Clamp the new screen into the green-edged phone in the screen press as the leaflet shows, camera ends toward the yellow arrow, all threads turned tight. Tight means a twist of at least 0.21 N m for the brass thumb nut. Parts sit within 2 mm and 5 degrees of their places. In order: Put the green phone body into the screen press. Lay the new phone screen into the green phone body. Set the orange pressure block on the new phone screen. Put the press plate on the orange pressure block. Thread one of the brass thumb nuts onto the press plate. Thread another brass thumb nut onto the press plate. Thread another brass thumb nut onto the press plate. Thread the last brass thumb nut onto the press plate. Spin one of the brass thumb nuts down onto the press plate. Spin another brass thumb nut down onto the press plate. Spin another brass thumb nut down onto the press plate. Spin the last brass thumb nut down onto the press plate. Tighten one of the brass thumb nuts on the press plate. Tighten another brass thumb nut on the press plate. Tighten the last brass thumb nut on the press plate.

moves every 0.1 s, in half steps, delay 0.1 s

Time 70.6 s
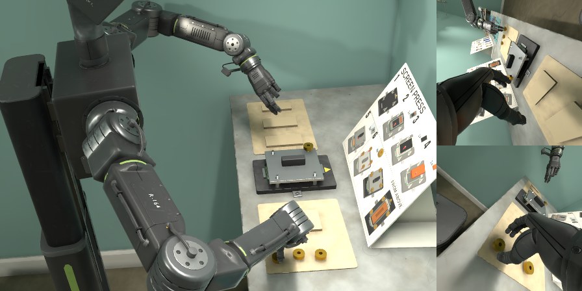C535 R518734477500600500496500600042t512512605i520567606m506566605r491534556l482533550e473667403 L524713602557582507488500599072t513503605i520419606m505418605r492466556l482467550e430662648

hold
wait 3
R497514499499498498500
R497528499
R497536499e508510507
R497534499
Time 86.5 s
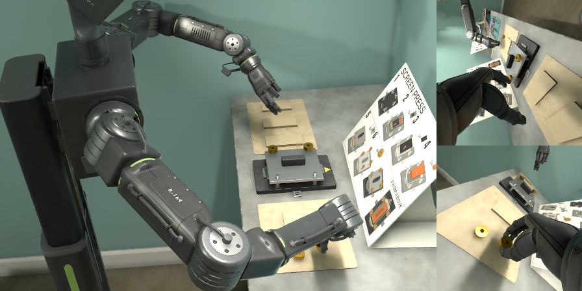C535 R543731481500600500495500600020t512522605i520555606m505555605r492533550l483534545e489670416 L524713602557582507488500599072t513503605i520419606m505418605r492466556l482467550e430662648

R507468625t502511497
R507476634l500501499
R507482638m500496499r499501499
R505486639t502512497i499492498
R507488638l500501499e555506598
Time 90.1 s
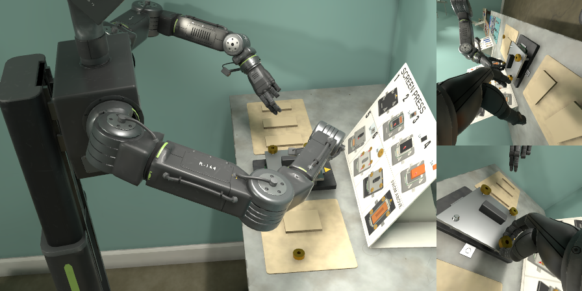C535 R547729542499600504512497599020t512522604i521554605m505554605r492536547l482535542e509676454 L524713602557582507488500599072t513503605i520419606m505418605r492466556l482467550e430662648

R497502499499564503500t504512497
R497500499499584503500
R497500499502590504500
R497500499503568501500
hold
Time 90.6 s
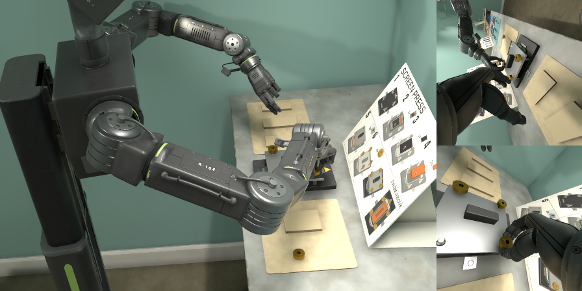C535 R547729542499600503558498582020t512522604i521554605m505554605r492536547l482535542e508676451 L524713602557582507488500599072t513503605i520419606m505418605r492466556l482467550e430662648

hold
hold
R497500499500502500500
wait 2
Rt505512498
R497500499500504500500t503506499i499496499m500498499
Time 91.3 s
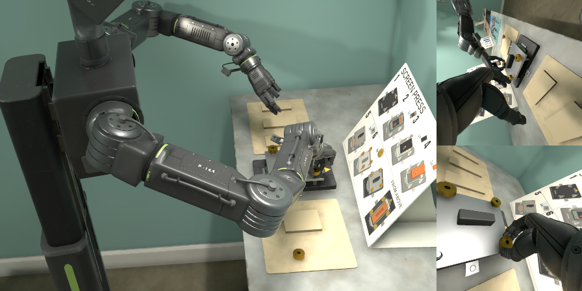C535 R547729542499600504563497577020t512522604i521554605m505554605r492536547l482535542e508677451 L524713602557582507488500599072t513503605i520419606m505418605r492466556l482467550e430662648

R497500499500508500500t500500499i500499500m500499500
R497500499500512500500t500499500i500501500m500501500
R497500499500514500500t500499500i500502500m500502500
R497500499500514500500t501498500i500503500m500503500
R499498498500514500500t501498500i500503500m500503500
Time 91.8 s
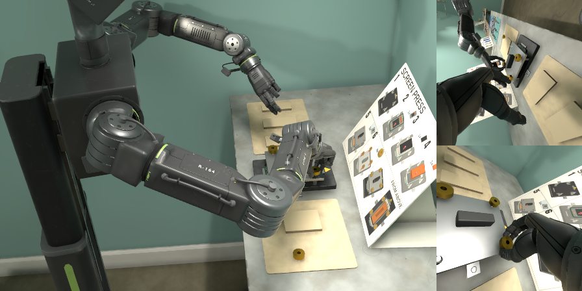C535 R547730542499600504568498573024t511519604i521556605m505556605r492536547l482535542e507678452 L524713602557582507488500599072t513503605i520419606m505418605r492466556l482467550e430662648

R499490498500510500500t501492500i500509500m500509500r500498502l500499503
R499476498i499509500m500509500r500498503l500499502
R497462488500500500500t501495500r500498506l501498505
R492452473500492500500l500499502
R484456448499480498500
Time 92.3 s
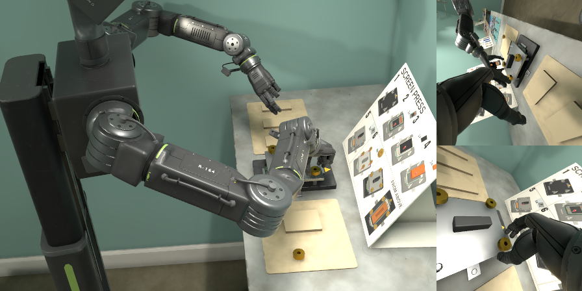C535 R547726541499600504572498570041t512512604i520566605m505566605r492534552l482533546e508676450 L524713602557582507488500599072t513503605i520419606m505418605r492466556l482467550e430662648

R477472422499468498500r500500502l500500501
R472488403499458498500r500500502
R470498393499454498500
R470502388497452499500l500500501e459468407
R469504386498452501500r500500501l500500501e455470413
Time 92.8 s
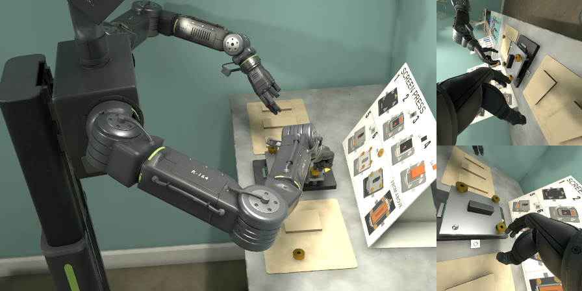C535 R543722527500600503556498583042t513511604i520566605m505566605r492534555l482533548e504672436 L524713602557582506488500599072t513503605i520419606m505418605r492466556l482467550e430662648

R469504386498452501500l500500501e450472417
R467506387498450501500l500500501e449476424
R467506387499450498500l500500501
R467506387499450498500
R469514386500454500500
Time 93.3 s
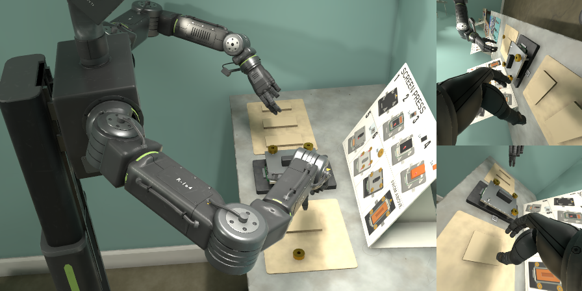C535 R536723502500600501522499598042t513511604i520566605m505566605r492534556l482533549e491666417 L524713602557582507488500599072t513503605i520419606m505418605r492466556l482467550e430662648

R468526389498458501500
R471540401498466501500
R477548418498476501500
R483548440
R489542461500494500500
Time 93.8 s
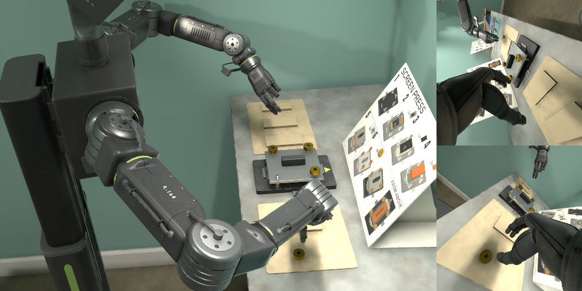C535 R531730482500600501497499600042t513511604i520566605m505566605r492534556l482533549e483666409 L524713602557582507488500599072t513503605i520419606m505418605r492466556l482467550e430662648

R492528477
hold
R496506495
hold
hold
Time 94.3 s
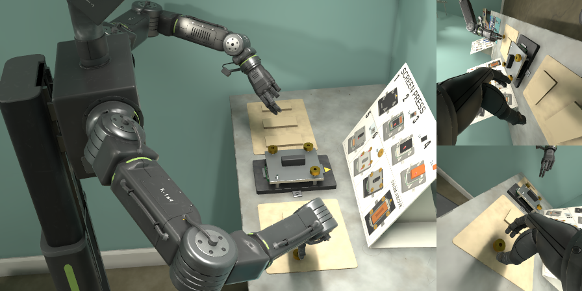C535 R530734479500600501495499600042t513511604i520566605m505566605r492534556l482533549e481667408 L524713602557582507488500599072t513503605i520419606m505418605r492466556l482467550e430662648

hold
hold
hold
R498498501
R499498503
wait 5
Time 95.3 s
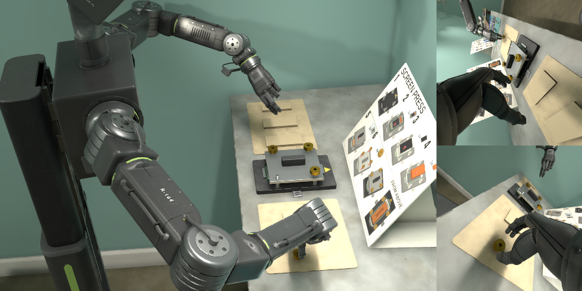C535 R530734479500600501496499600042t513511604i520566605m505566605r492534556l482533549e482667409 L524713602557582507488500599072t513503605i520419606m505418605r492466556l482467550e430662648

hold
R497514499
R496528500498498501500
R496534500
R497532499
R497520499
hold
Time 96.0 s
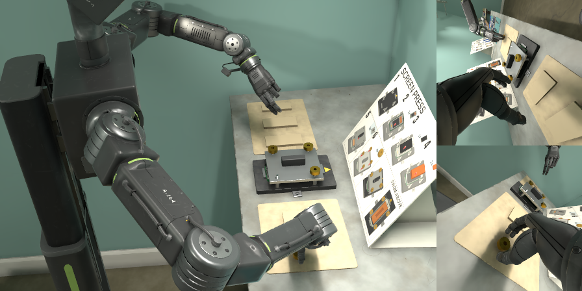C535 R530740479500600500495500600042t513511604i520566605m505566605r492534556l482533549e482669410 L524713602557582507488500599072t513503605i520419606m505418605r492466556l482467550e430662648

hold
hold
hold
Rt500505500i500495500m500495500
hold
Rt500505500i500495500m500495500
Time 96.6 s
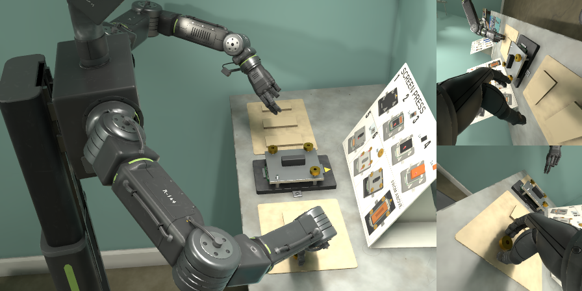C535 R530740479500600500495500600035t513515604i520563605m505563605r492534556l482533549e482669410 L524713602557582507488500599072t513503605i520419606m505418605r492466556l482467550e430662648

Rt500504500i500495500m500495500
Rt500504500i500495500m500495500
Rt500504500i500495500m500495500
Rt500504500i500495500m500495500
Rt500504500i500495500m500495500
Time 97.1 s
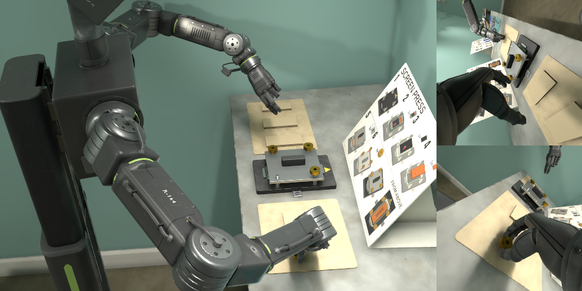C535 R530740479500600500495500600023t513520605i520556606m505556605r492534556l482533549e482669410 L524713602557582507488500599072t513503605i520419606m505418605r492466556l482467550e430662648

Rt500499500m501500500
Rt500505499i500498499m500498499
Rt500510498i499497499m500496498r500500498l501500499
Rt501512497i499496498l501500498
R498492501r500500497
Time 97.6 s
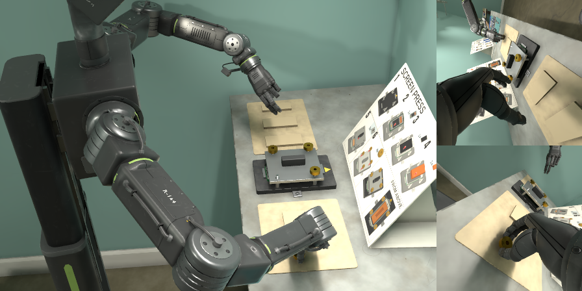C535 R530740479500600500495500600021t513521604i520554605m505555605r492534554l482533549e482669410 L524713602557582507488500599072t513503605i520419606m505418605r492466556l482467550e430662648

R498478501t501511497i499494498m500494498l500500498
R498458505r500500498l500500498
R497436512r500500498
R493430536e512476503
R488438569t500512498r500500498l500501498
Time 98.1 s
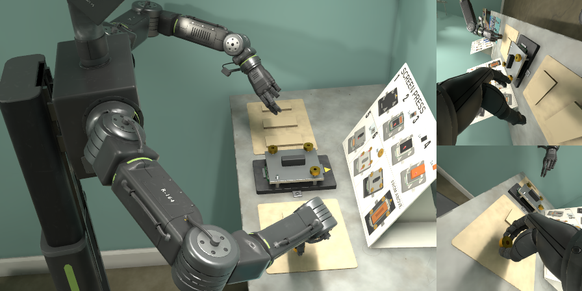C535 R529732481500600500495500600020t513521604i520554605m505555605r492534551l482533546e482666409 L524713602557582507488500599072t513503605i520419606m505418605r492466556l482467550e430662648

R486454602m500494498r500500498
R482470621t500512497r500500498
R481478630r500501498l500501498
R478482634
R479486635e567514581
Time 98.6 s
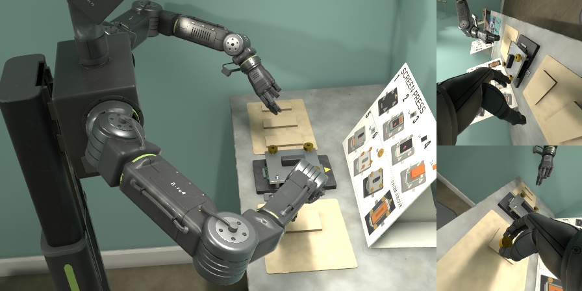C535 R526725504500600499495501600020t513522604i520554605m506555605r492534548l482535543e493668419 L524713602557582507488500599072t513503605i520419606m505418605r492466556l482467550e430662648

R479488635
R480490633t501512497m499493498r499501499
R480494628
R481498615
R484502598
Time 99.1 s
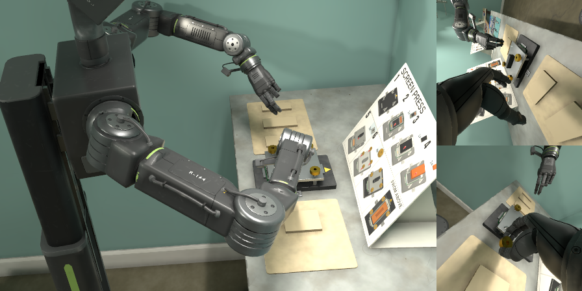C535 R523724531499600499495501600020t513521604i520554605m505555606r491535547l482535543e504671438 L524713602557582507488500599072t513503605i520419606m505418605r492466556l482467550e430662648

R487508572
R493514545
R495514522
R497510508
hold
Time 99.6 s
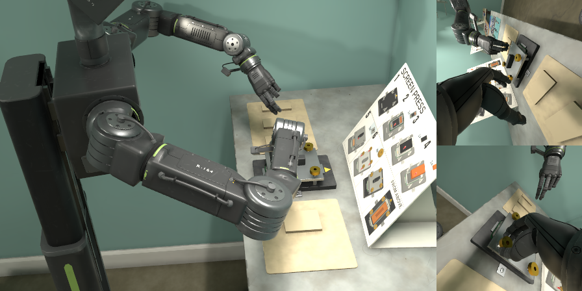C535 R522726541500600500495500600020t513521604i520554605m505554606r491535547l482535543e507674446 L524713602557582507488500599072t513503605i520419606m505418605r492466556l482467550e430662648

hold
hold
hold
hold
hold
R498498496
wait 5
Rt499512497i500494499m500493497r500501500
hold
